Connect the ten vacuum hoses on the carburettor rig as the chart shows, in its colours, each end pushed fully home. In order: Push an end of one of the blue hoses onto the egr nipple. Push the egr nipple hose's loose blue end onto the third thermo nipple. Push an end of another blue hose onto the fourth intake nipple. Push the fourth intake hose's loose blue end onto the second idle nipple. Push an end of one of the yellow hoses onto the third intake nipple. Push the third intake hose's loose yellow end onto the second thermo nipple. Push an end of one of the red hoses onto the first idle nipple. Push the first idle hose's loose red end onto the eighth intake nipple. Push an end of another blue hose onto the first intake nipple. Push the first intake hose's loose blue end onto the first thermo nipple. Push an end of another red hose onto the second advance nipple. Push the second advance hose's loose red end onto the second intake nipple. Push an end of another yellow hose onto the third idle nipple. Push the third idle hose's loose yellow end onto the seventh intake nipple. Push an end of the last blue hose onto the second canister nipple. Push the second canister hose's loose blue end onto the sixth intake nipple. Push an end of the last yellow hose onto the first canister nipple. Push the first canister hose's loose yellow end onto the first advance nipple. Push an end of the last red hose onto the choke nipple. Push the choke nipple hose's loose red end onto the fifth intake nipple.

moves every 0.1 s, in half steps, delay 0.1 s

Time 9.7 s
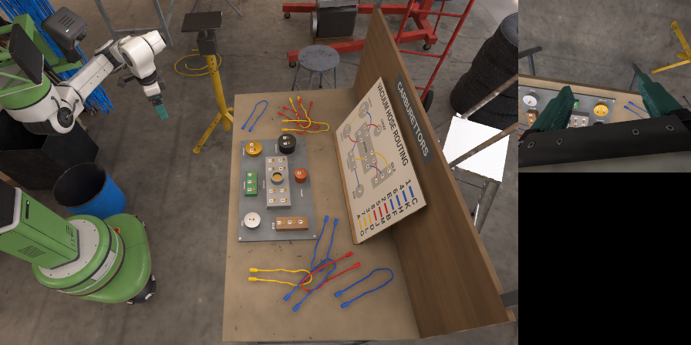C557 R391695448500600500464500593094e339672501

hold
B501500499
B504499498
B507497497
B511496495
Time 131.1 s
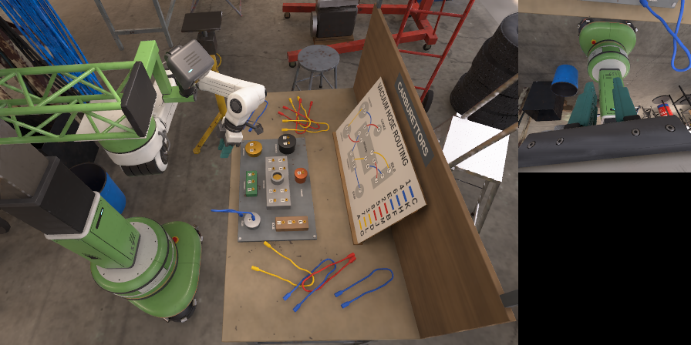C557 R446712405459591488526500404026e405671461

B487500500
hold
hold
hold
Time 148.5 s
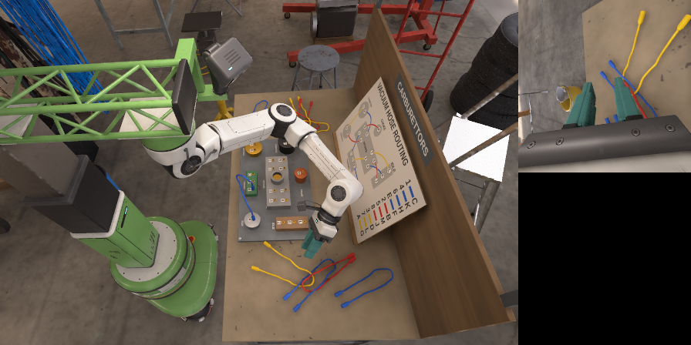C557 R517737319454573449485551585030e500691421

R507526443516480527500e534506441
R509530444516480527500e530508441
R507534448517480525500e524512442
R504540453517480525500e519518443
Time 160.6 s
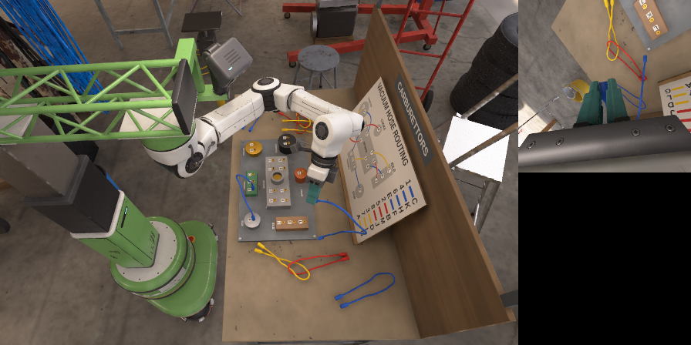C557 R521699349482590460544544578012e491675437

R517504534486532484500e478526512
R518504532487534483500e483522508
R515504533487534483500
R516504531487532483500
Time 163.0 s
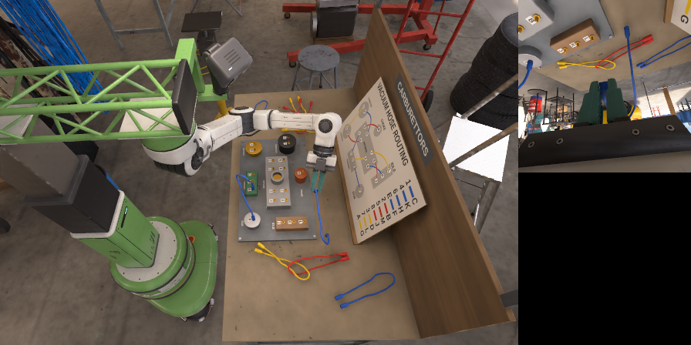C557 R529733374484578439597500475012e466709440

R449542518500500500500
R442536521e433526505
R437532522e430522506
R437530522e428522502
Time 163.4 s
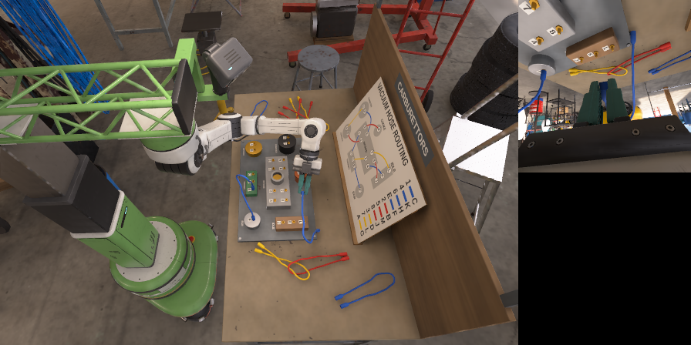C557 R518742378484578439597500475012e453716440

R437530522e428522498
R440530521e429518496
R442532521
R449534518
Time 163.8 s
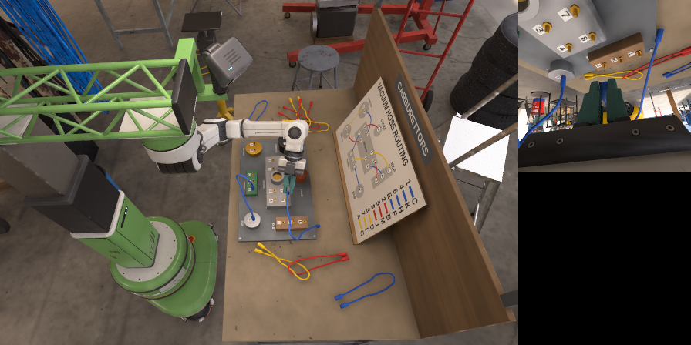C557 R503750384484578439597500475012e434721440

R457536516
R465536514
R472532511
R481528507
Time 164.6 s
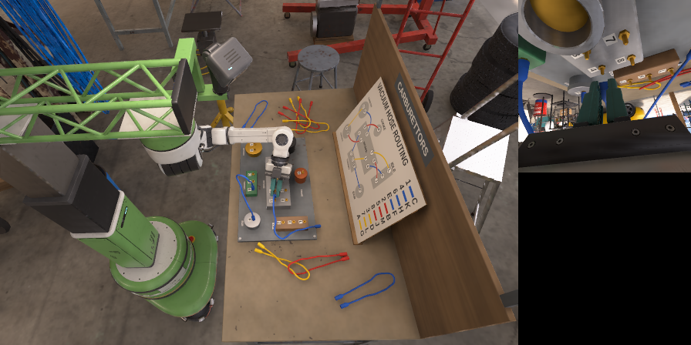C557 R494762387484578439597500475012e422725436

R500502500
hold
hold
R500506500497500501500
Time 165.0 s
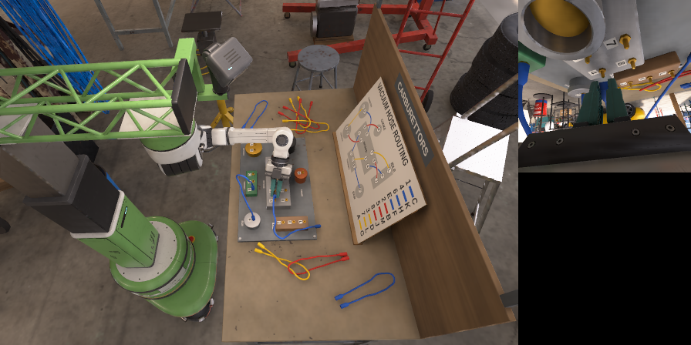C557 R494762387484578439597500475012e422726436

R500510500
R500514500
R499514502
R500516500
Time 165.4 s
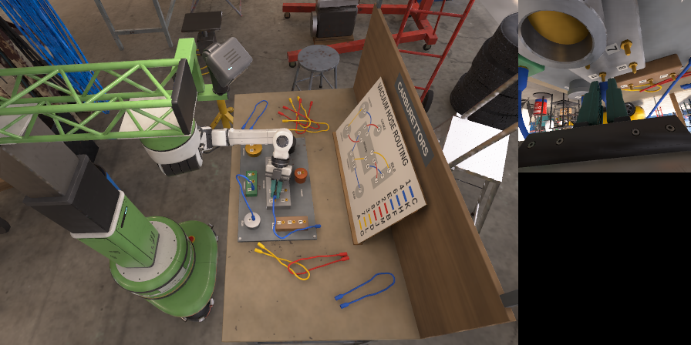C557 R494764387484576438597500475012e422726435

R500522500
R500528500
R500536500
R500542500
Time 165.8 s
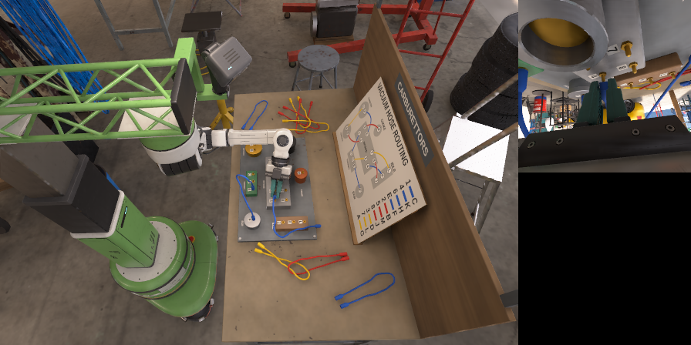C557 R494764387484575435597499475012e422727435

R500546500
R501546498
R499540497
R499524494
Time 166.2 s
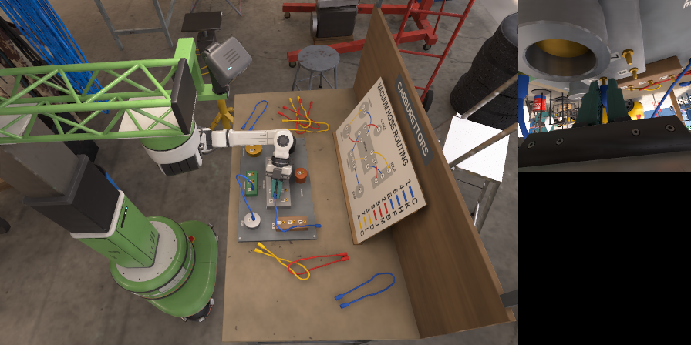C557 R494766388484574435597499475013e422727434

R499512494
R497510493
hold
hold
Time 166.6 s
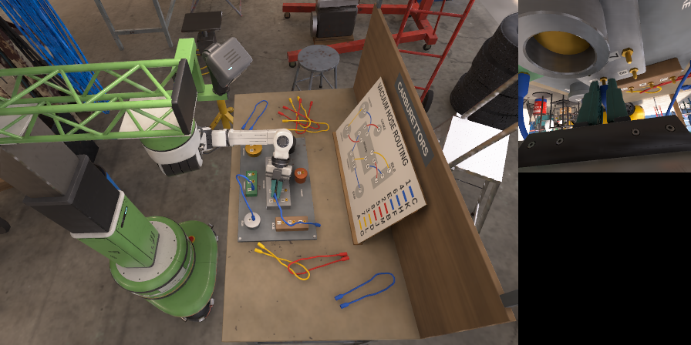C557 R494766388484577438597500475012e422727435

R499508494508502498500
R499506497517502496500
R499504497519500496500
R501504498518500494500
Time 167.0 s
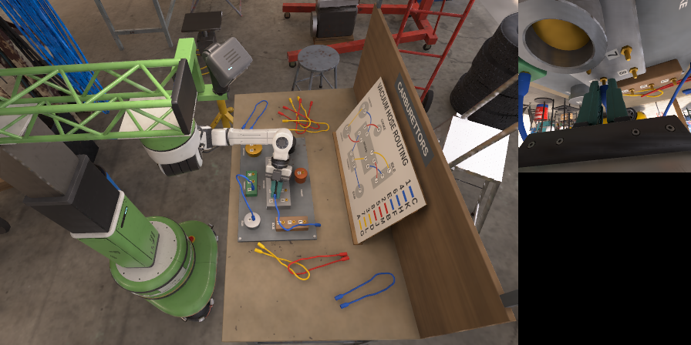C557 R494766388485581443597500474012e422726436

R500506500511500497500
R500510500
R500516500
R500522500
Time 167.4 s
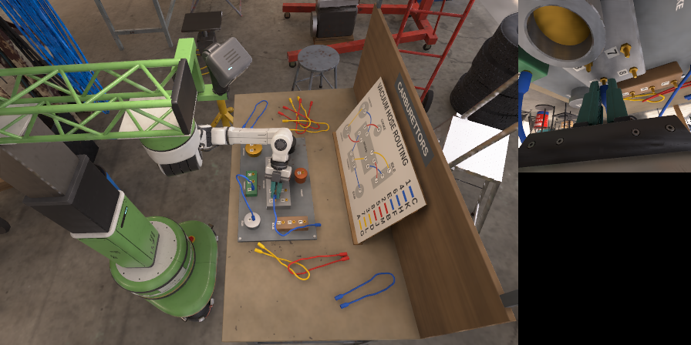C557 R494766388486584448597500474012e422725437

R500528500
R500534500
hold
hold
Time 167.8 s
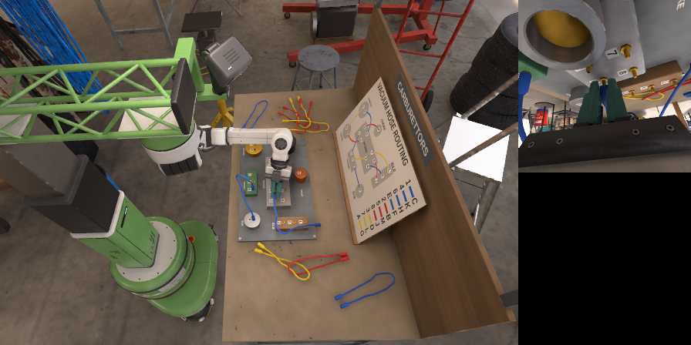C557 R494766388486583445597499474012e422725436

R500522500
R500512500
R500510500
hold
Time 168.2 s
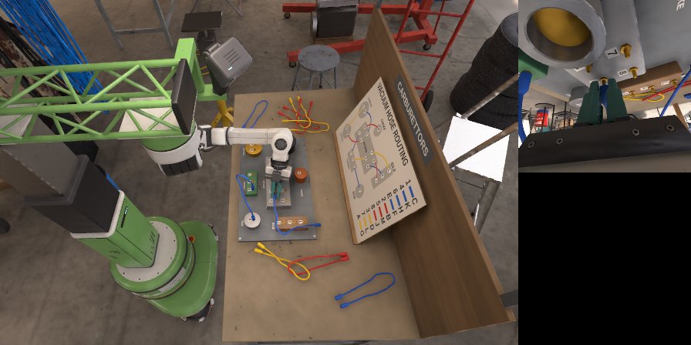C557 R494766388486584447597500474012e422725437

hold
R500526500
R500540500
R500542500
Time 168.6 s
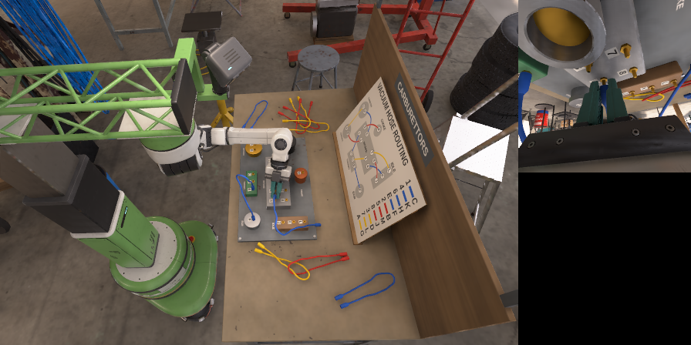C557 R494766388486583446597499474012e422725436

R500542500510500499500
hold
hold
hold
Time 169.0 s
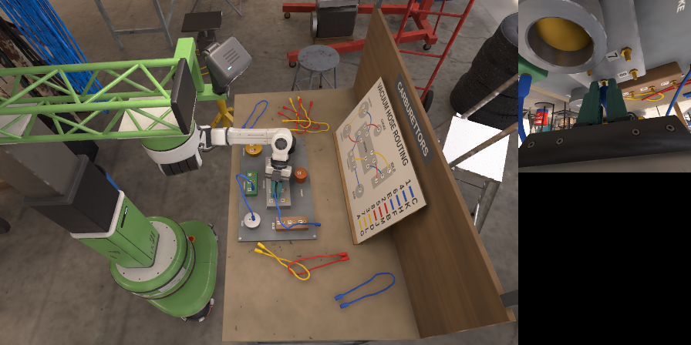C557 R494766388486583445597499474012e422725436

R499530497518500497500
R499522494524500496500
R499514494525500494500
R499508494520500494500
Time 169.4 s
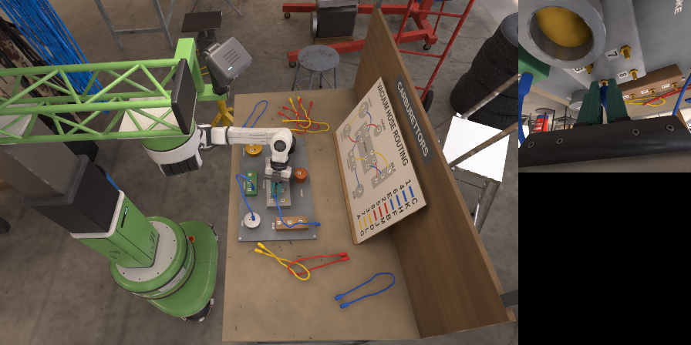C557 R494766388488587453597499474012e422724437

R499516494514500497500
R499524494
R499532494
R499538494
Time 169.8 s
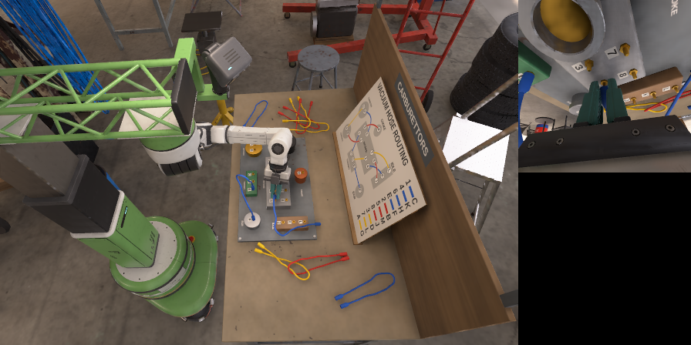C557 R494766388490590458597499474012e422723438

hold
hold
hold
R500534496498500503500
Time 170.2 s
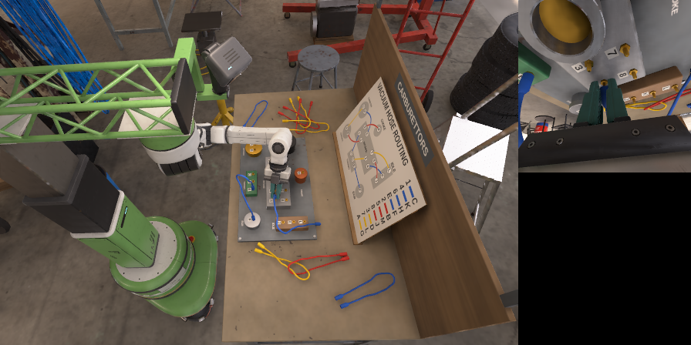C557 R494766388490590457597499474012e422723438

R499530497490500505500
R499524497485500505500
R499518497485500505500
R499512497485500505500
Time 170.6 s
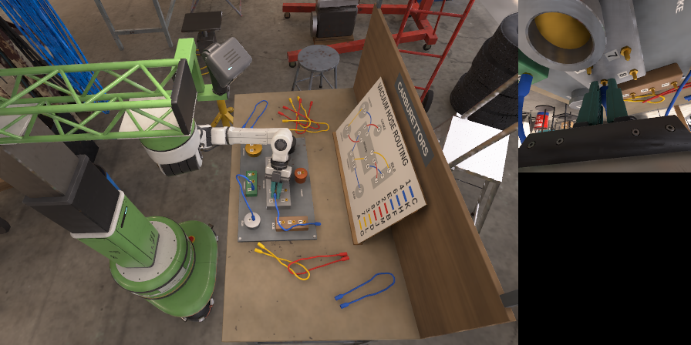C557 R494766388486583447597499474012e422725437

R499510497485500505500
R499516497
R499524497497498501500
R499530497
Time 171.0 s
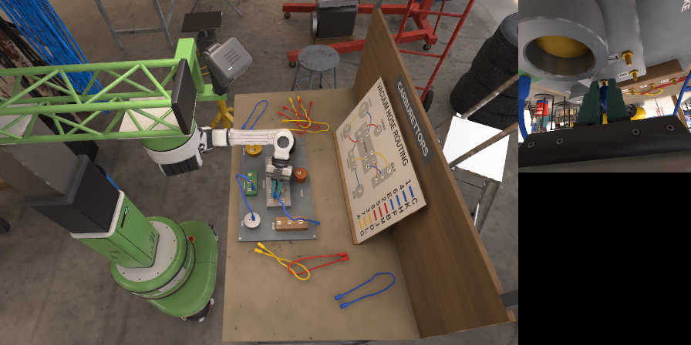C557 R494767388484577438597500474012e422726435

R499536497
hold
R499536497
R499536497
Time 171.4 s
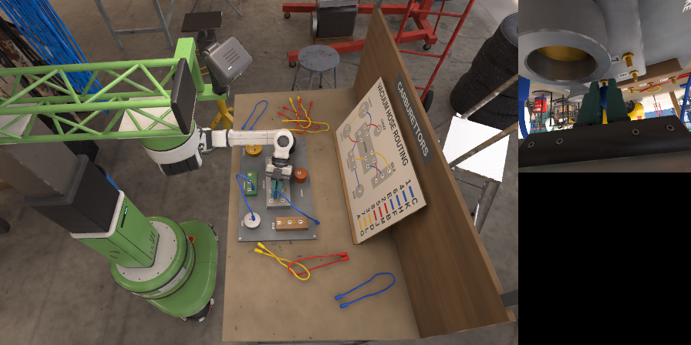C557 R494767388484575436597499475012e422727434

hold
hold
R499532494521500497500
R499526494532500494500
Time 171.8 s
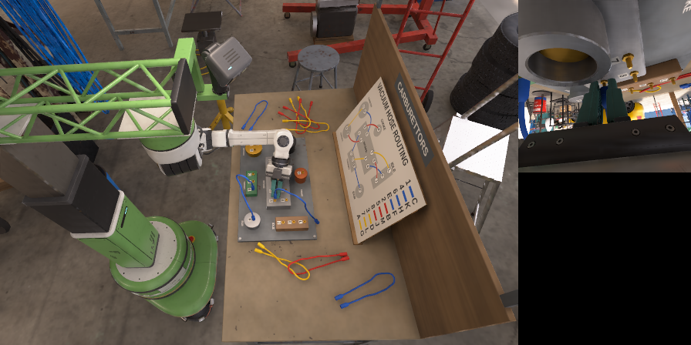C557 R494767389484575436597499475012e422727434

R500522493535500493500
R498518492533500492500
R498516492530502493500
R498512492528502494500
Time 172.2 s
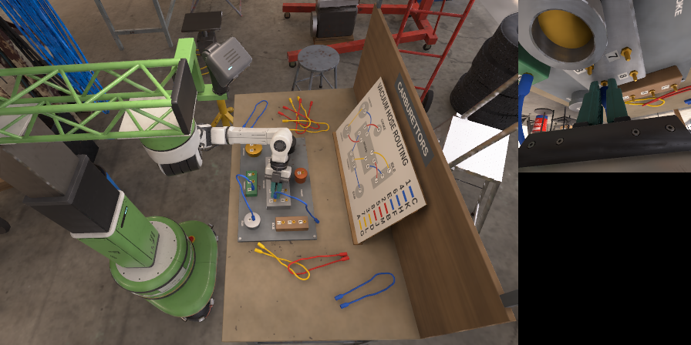C557 R494766388488588453597499475012e422724437

R498508492526500493500
R498506492523500493500
R498514492514500497500
R498524492
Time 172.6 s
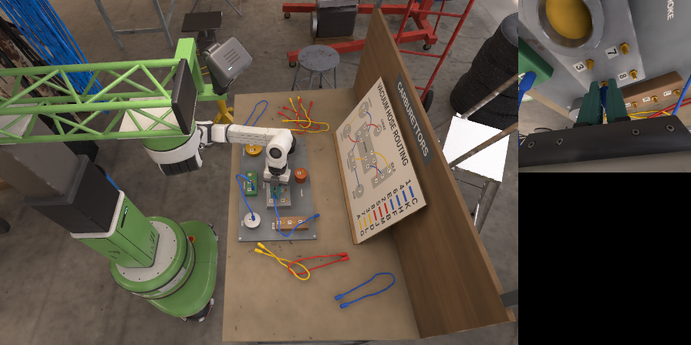C557 R494766388492595469597499475012e424722440

R498530492
R498536492
R498538492
hold
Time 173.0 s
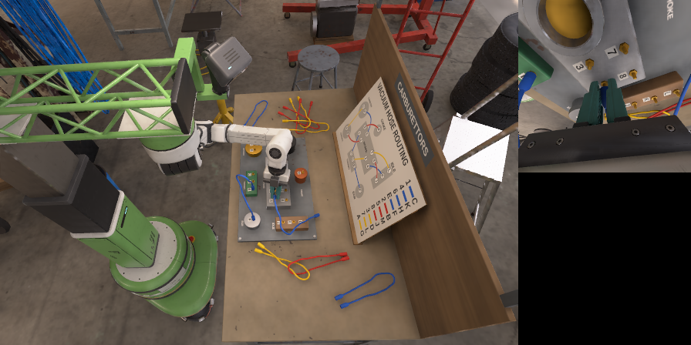C557 R494766388493595468597499475012e424722440

hold
R498534492
R498518492
R498502492
R498498492
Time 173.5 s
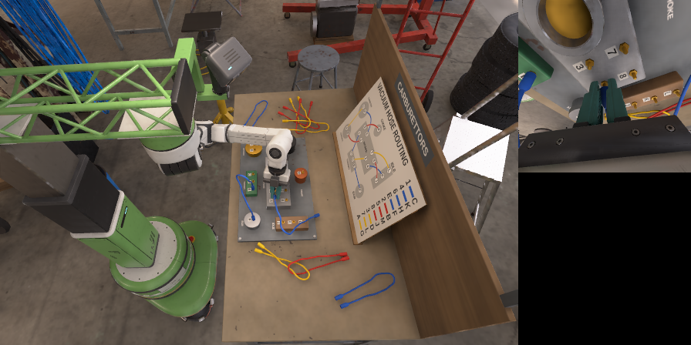C557 R494766388492595469597499475012e424722440

hold
hold
hold
hold
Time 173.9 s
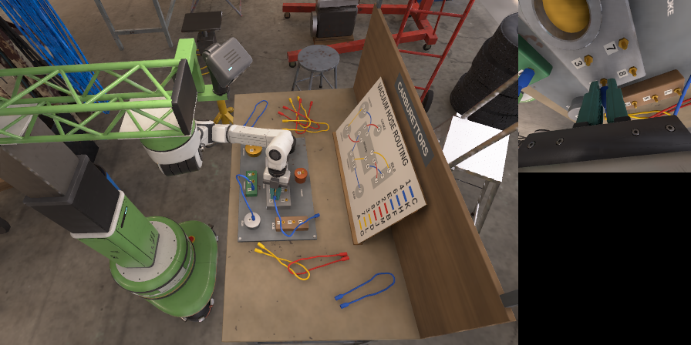C557 R494766387492595470597500474012e424722440

R500500500502500501514
hold
hold
hold
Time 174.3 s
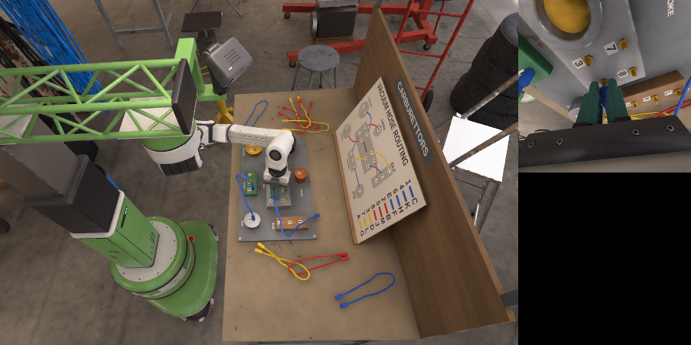C557 R494766387492595471597500474017e425721440

hold
hold
hold
hold
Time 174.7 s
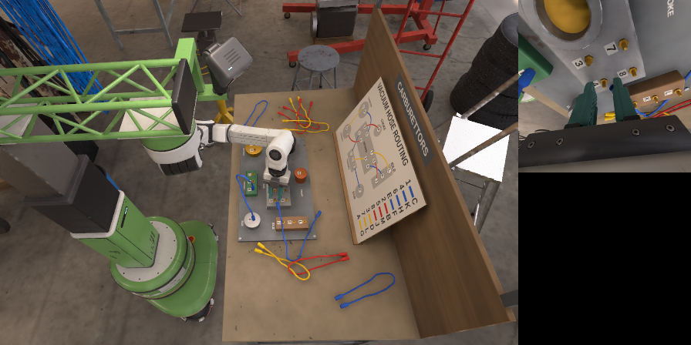C557 R494766387492595471597500474026e425721440

hold
R501478503
R503452507e513476520
R506432501e530450540
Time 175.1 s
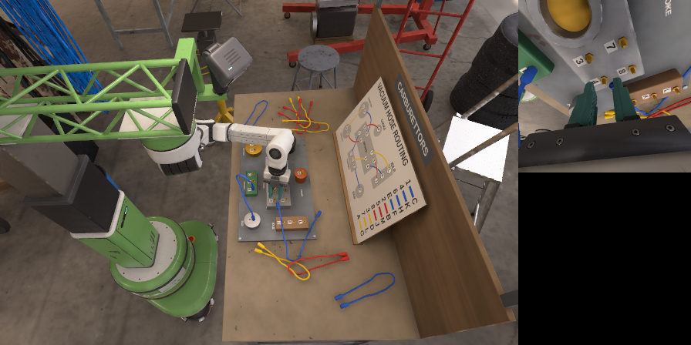C557 R494761388492595471597500475026e426719442

R510420487e546446540
R514410473e562440536
R517406461e574436532
R520406453e583442521
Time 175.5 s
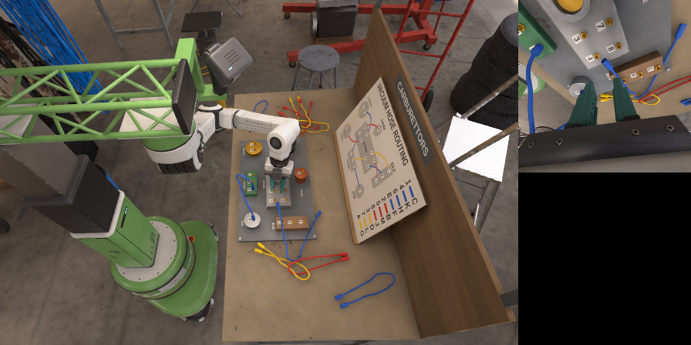C557 R496745384492595471597500474026e434710448

R522408450e589454508
R520408449e589436508
R518410448e590418507
R520412449e585422499
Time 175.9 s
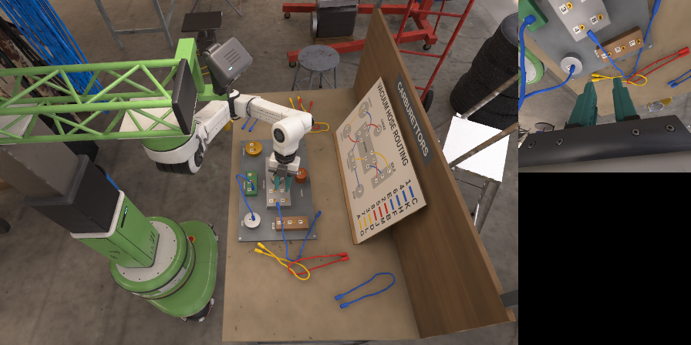C557 R501723373492595471597500474026e458692452

R519420455e575442490
R511450471e543470491
R505482489e513492499
R501498498
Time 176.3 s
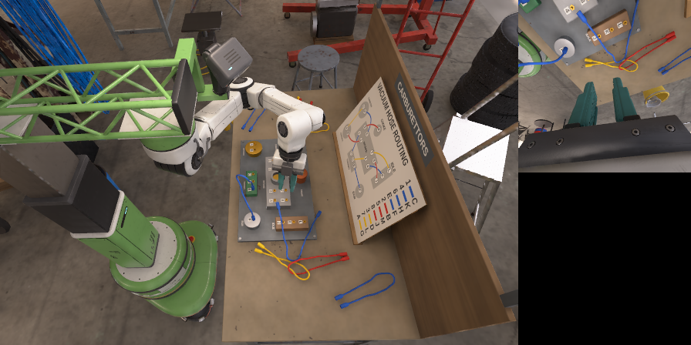C557 R504712366492595471597500474026e468684450

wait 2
R498502499
R495504497503500502500
R489508491507498507500
R480514483513496510500
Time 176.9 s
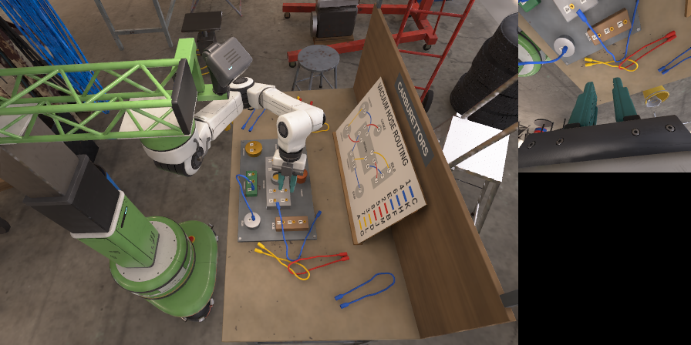C557 R503712366491595471597501474026e469684450

R473520476520496513500
R468524475529494514500
R464526478535492512500
R463530484540490511500e579456453
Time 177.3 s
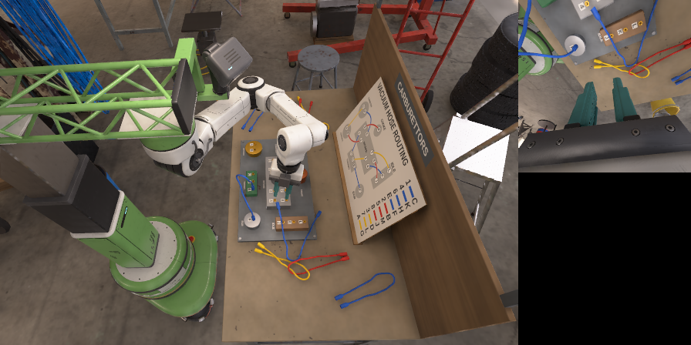C557 R497717361483598488597515480026e483678443

R466534493547486508500e583452439
R475536503553486502500e585446428
R484534511555486494500e582440417
R492530521557484488500e576438413
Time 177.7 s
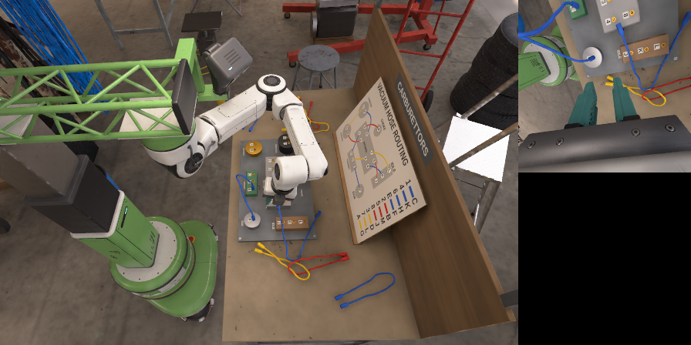C557 R491723360479596516597523494026e496670432

R500522526554484482500e564440413
R509514527549486474500e554442413
R515506526544490471500e545446413
R517498525540492470500e536452423
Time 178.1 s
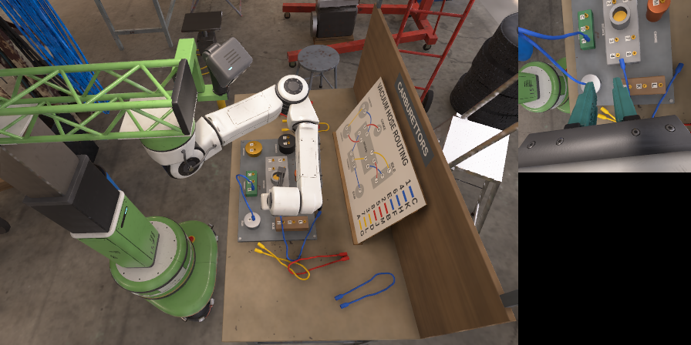C557 R491729365487585551599508511026e510657414

R520494522531492472500e524462435
R518494516522494476500e516470448
R513494510516496482500e512476462
R508496505509498489500e506486475
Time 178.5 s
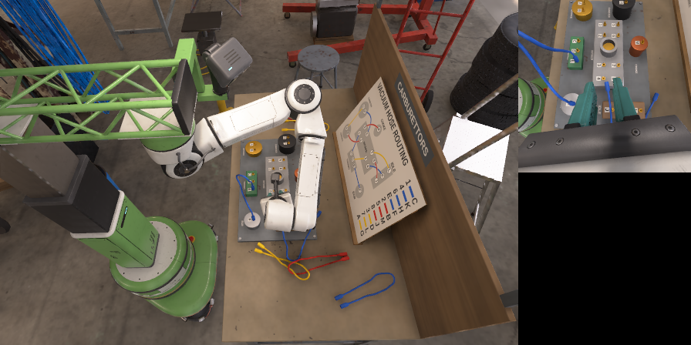C557 R495728370500572569597485516026e516649400

R503498502
hold
hold
hold
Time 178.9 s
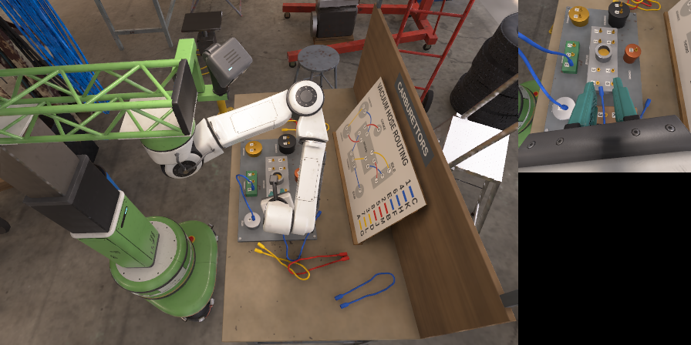C557 R496728370502569572596479517026e516647397

R500528500500500500504e507500478
R499558502e512518470
R501576503e512542472
R500582504500502500500e512558481
